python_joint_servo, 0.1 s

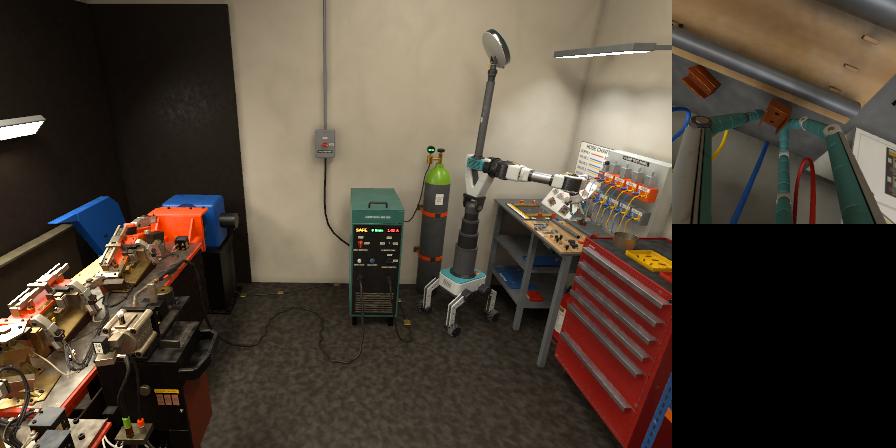R joints 86 75 -92 100 -116 75 158, 555 -472 896, 30 -27 -91, 62 79 -3, 19, tips 0 -40 199, 4 2 199, -3 2 200. Torso joints 362. Base. Camera -2081 -1893 1830, 43 83 -36, 89 -46 0
arm.servo_j([1.504, 1.303, -1.603, 1.750, -2.029, 1.303, 2.759])
arm.gripper.move(0.019)
arm.move_thumb(0.000, -0.040, 0.199)
arm.move_index(0.004, 0.002, 0.199)
arm.move_middle(-0.003, 0.002, 0.200)
torso.move(0.362)
base.move(0.000, 0.000, 0.000)

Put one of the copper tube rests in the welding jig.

arm.servo_j([1.532, 1.328, -1.580, 1.804, -2.015, 1.361, 2.765])
arm.gripper.move(0.038)
arm.move_thumb(0.000, -0.018, 0.195)
arm.move_index(-0.025, -0.014, 0.184)
arm.move_middle(0.025, -0.015, 0.184)
